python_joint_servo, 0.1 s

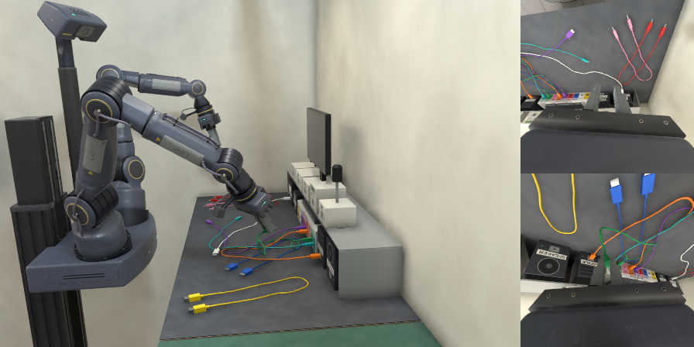R joints 25 22 14 100 2 33 -55, 537 -273 129, 44 32 -84, -58 81 0, 9. L joints 52 -10 41 102 -6 65 -24, 397 310 275, 30 -7 -95, 20 98 0, 24. Torso joints 455. Base. Camera 447 -1372 521, 7 97 -22, 100 -8 -4
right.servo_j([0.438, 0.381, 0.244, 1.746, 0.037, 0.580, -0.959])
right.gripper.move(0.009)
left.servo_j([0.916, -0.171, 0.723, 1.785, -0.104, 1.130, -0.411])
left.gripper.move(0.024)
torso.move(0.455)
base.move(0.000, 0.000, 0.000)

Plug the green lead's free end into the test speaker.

right.servo_j([0.358, 0.431, 0.116, 1.708, -0.008, 0.456, -0.743])
right.gripper.move(0.000)
